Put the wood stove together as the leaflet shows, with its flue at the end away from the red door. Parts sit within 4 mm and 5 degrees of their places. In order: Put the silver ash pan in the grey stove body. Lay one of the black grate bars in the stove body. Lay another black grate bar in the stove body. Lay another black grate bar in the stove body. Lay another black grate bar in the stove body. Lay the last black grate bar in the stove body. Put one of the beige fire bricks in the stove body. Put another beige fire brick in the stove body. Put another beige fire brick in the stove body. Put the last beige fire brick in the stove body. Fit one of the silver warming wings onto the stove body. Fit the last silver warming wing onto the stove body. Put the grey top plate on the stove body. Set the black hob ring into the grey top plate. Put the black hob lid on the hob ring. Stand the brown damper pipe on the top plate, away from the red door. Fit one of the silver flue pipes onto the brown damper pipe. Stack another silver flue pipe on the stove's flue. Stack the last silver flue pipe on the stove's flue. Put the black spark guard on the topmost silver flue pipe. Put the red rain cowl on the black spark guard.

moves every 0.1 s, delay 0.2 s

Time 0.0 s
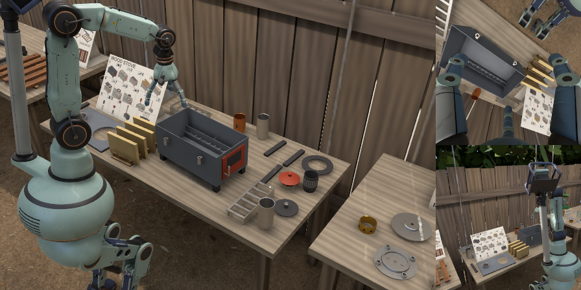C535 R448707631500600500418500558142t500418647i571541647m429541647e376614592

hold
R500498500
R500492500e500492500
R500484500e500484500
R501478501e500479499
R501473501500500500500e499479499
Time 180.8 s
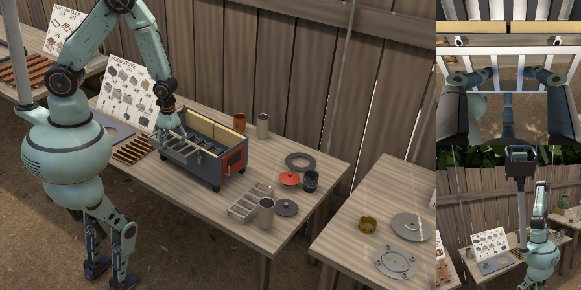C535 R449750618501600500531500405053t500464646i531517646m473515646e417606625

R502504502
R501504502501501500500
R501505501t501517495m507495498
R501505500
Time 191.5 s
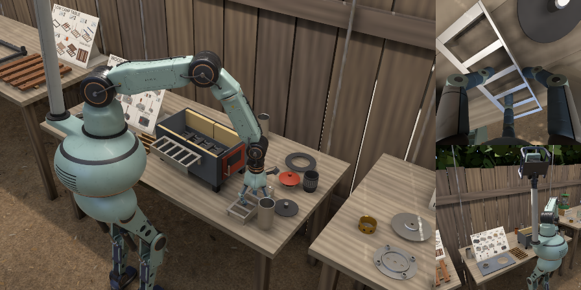C535 R531794583500600500487500401056t500464646i530518646m468519647e485658595

Ri484491494m519486492
Ri485492494
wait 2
R500488500m517485493
R500475500500499500500
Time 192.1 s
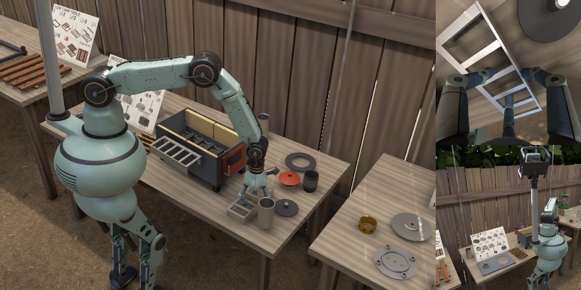C535 R531794583500600500487500401053t500465646i528516645m470519646e485658595

R499461501500496500500
R498450502500493500500
R497442504500491500500i486493495m517484492
R495438506500489500500
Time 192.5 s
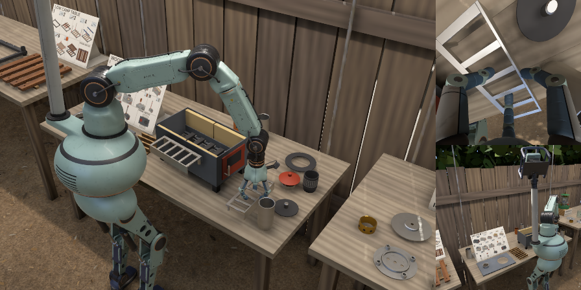C535 R531785583500600500490500401053t500465646i527516645m470519646e483650596

R493438510500488501500
R490440515500486501500
R485445523500484501500
R481451530500482501500
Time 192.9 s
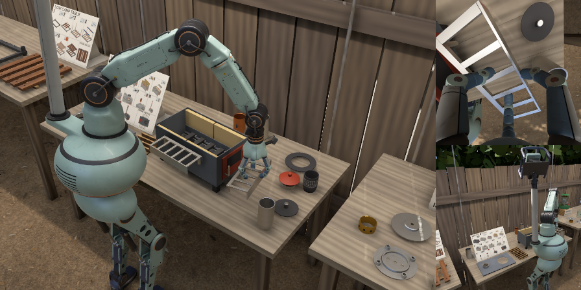C535 R529759586501600500505500400053t500464646i527516645m469518646e474629599

R475464540500481501500
R470477548500480501500m518483492
R469490552500480501500
R472497555500480501500
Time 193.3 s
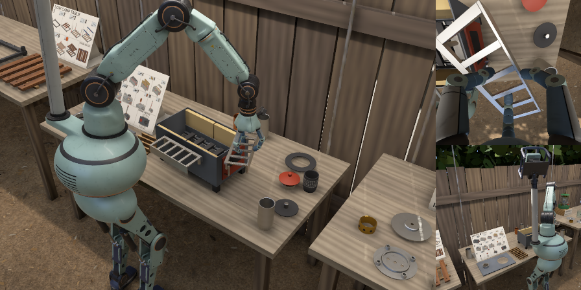C535 R521738599501600500531499405053t500464646i527516645m469518646e461612607

R476500558500480501500
R480500561501479500500
R486500562501479501500i488492496
R492499562501480501500
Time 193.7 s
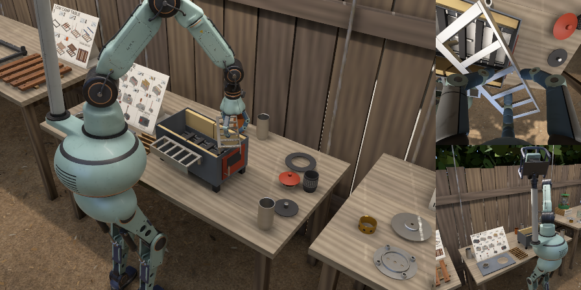C535 R509736623500600499558499419053t500464646i526516645m468518646e452606619

R498500563501480501500
R502501563501480500500
R504504563500481500500
R506509561500480500500
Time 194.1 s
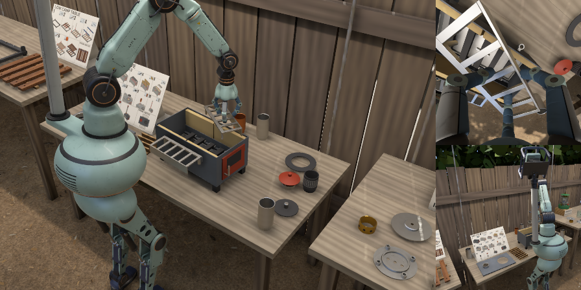C535 R505736650500600499580500440053t500464646i527516645m468518646e449608631

R506520554501481500500
R505529543501483500500i489493496m518483492
R503530525501488500500
R502525510501494500500
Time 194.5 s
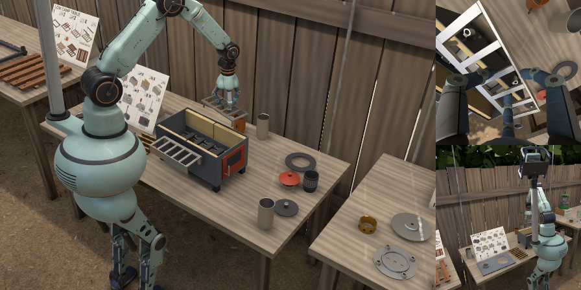C535 R507740675500600499594499466053t500464646i527516645m468517646e452617644

R501513501
R500504500
hold
Ri490493497
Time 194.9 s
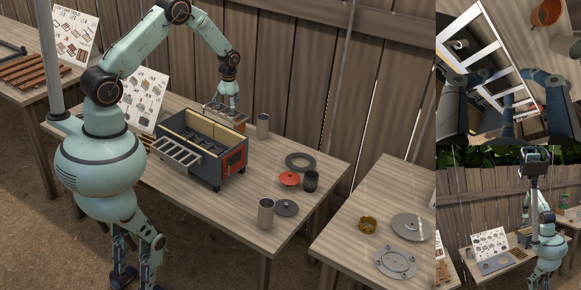C535 R507751682500600499597500478053t500464646i527516645m468517646e456625650

hold
R499501498500499501500
R498503497499498501500
R498504497499497501500
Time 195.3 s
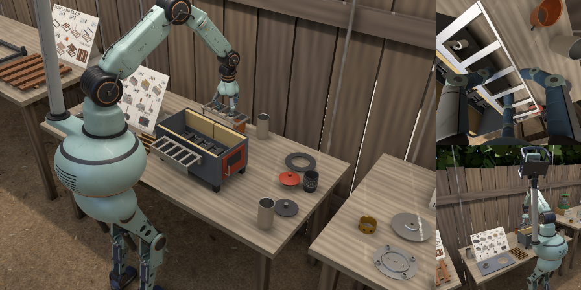C535 R507751682500600500597500477053t500464646i527516646m468517646e456625650

R498503498
R499504499
R500505500i491493496m518482491
R500505500
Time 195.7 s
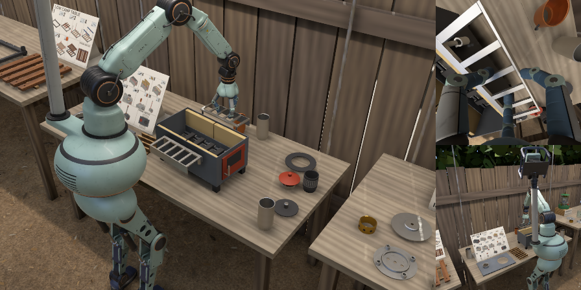C535 R506753681499600499598501480053t500464646i527516646m468517646e457626650

R500504500
R500504500
R500505500i492494497
R500505500
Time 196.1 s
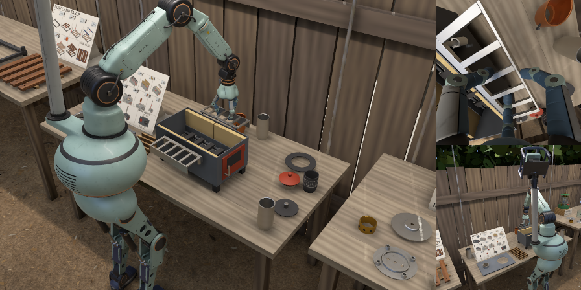C535 R506755681499600499598501480053t500464646i527515645m468517646e458627650

R500505500
R500504500
R500504500
R500505500
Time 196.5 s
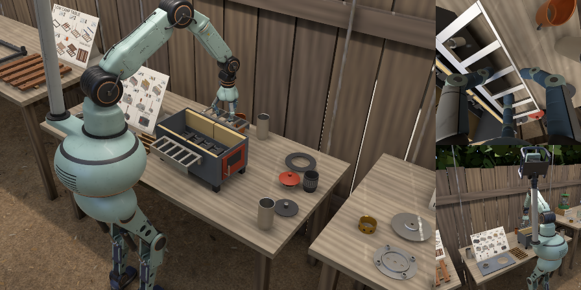C535 R506758681499600499598501480053t500464646i527515645m468517646e458629651

R500505500
R500505500
R500505500t499517495i493494498
R500505500
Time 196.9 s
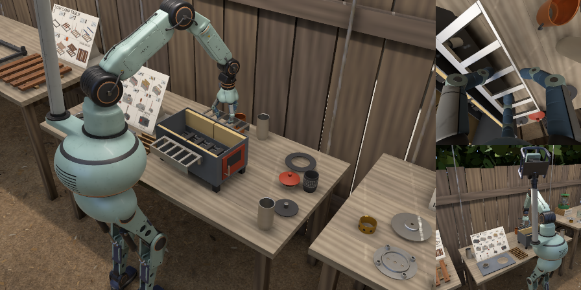C535 R506760681499600499598501480053t500464646i527515645m468517646e459630651

R500504500
R500502500
hold
Rt499517494m517482492
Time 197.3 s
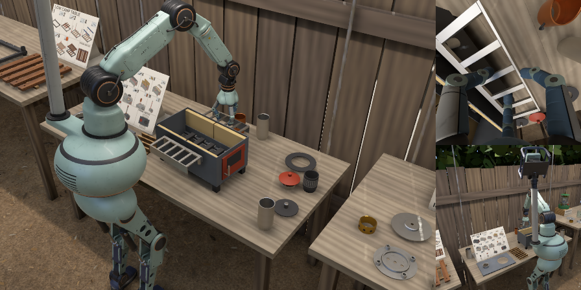C535 R506762681499600499598501480053t500464646i528515646m468517646e460632652

hold
R500501500t499513496i494496498m514488495
Rt500505499i498499499m504495498
Rt500499500i501501500m499500500
Rt500497500i503501500m497501500
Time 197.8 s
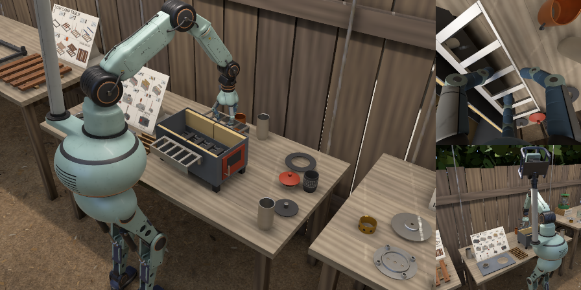C535 R506762681499600499598501480053t500464646i528515646m469517646e460632652

Rt500495500i504502500m496502500
Rt500493500i509505500m493504500
Rm495503500
Rt500498500m498502500
R500498500
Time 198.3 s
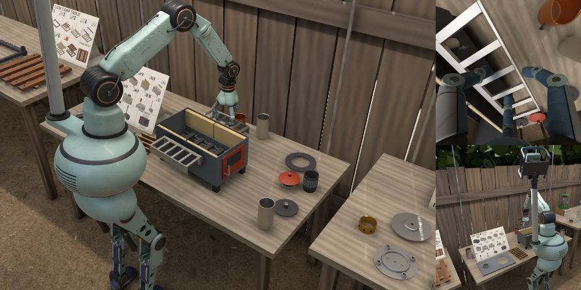C535 R506762681499600499598501480064t500458646i533518646m464520646e460632652

R500488500
R500477500
R500474500
R499477500
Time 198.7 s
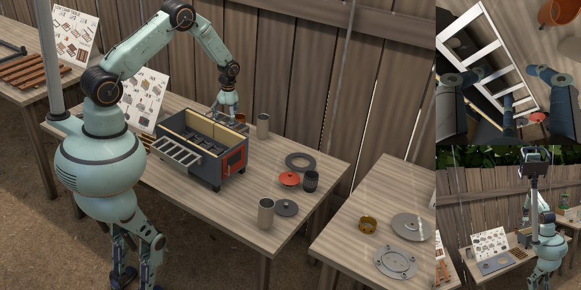C535 R506761681499600499598501480072t500456646i538521646m462522646e459631652

R500486500
hold
hold
hold
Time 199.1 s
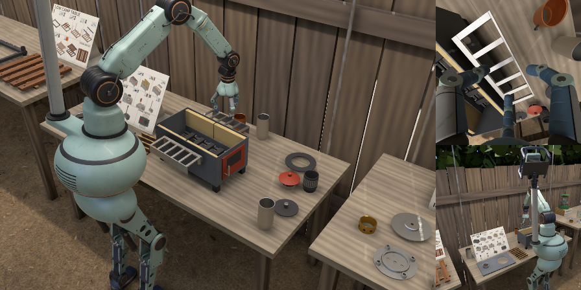C535 R506751681499600499598501480072t500456646i538521646m462522646e456625649

R496487503500493500500t500494500i506504500m495503500
R490474506500486500500t500482500i516510500m484509500
R479470512501479499500t500472500i525515500m475515500
R469474518501473499500t500469500i526515500m474515500
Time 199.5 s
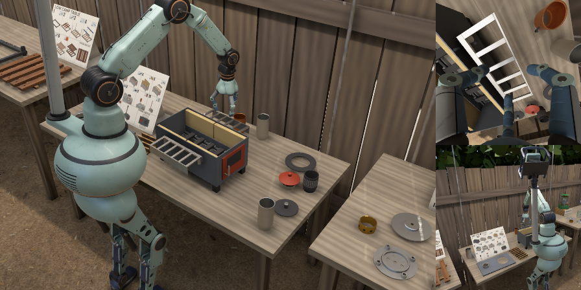C535 R505747682499600499599501487078t500452646i541523646m459523646e455624649

R464479523501470499500t500482501i519511500m482511500
R462484524502470499500t500491500
R460488525502471499500m497502500
R458490526502470499500t500498499
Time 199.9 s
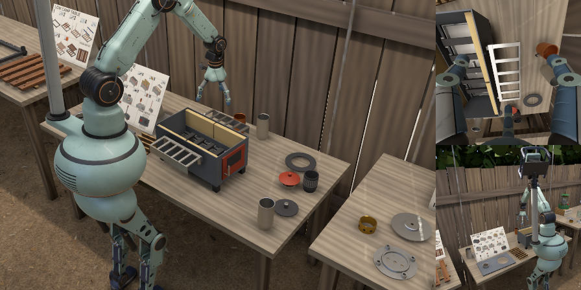C535 R492737690501600501596499528142t500420647i570540647m430540647e445614649

R458493526502471500500
R458495527502471500500
R458496527502470500500
R456497527502470501500
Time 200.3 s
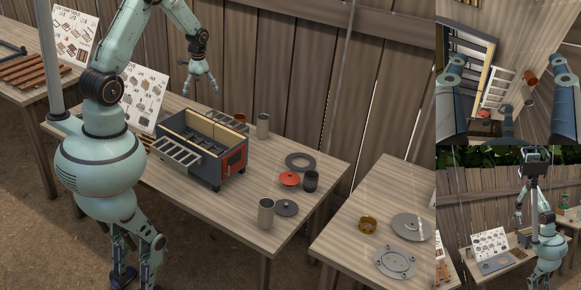C535 R474733702502600505574496567142t500418647i571541647m429541647e434608651

R457497527502471501500
R458498527502472501500
R466499522502477501500
R476500515502484501500
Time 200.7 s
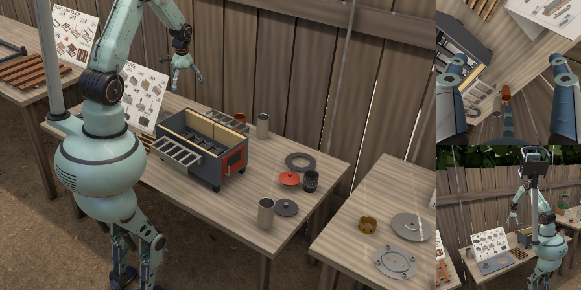C535 R455732713499600507538494592142t500418646i571541647m429541647e426607655

R488500507501492501500
hold
hold
R500500500
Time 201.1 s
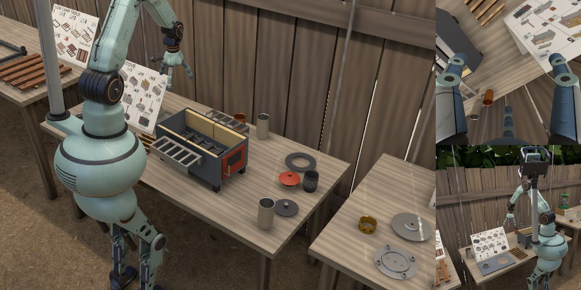C535 R445731719496600509518492598142t500418646i571541647m429541647e421607658

hold
B494502500
B483506500
B470510500
B459514500
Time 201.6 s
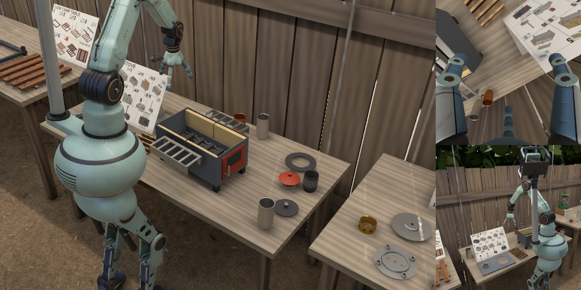C535 R445732719496600508518492598142t500418646i571541647m429541647e421607657

B450517500
B445518500
B441520500
B440520500
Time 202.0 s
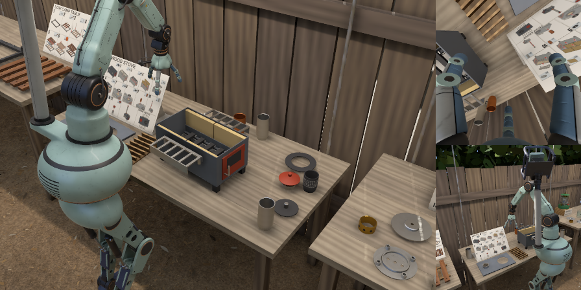C535 R430731709496600509519492598142t500418646i571541647m429541647e407607648

R500500500 B441520500
B447518500
B454515500
B464512500
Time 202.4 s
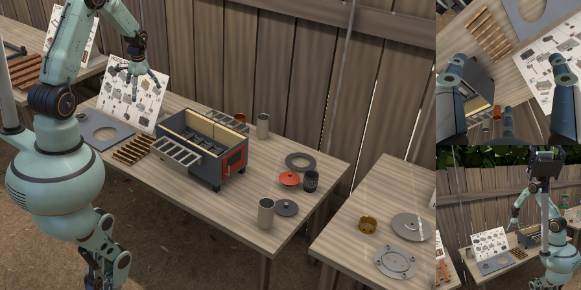C535 R407731693496600509518492598142t500418646i571541647m429541647e384607632

B474509500
B485505500
hold
hold
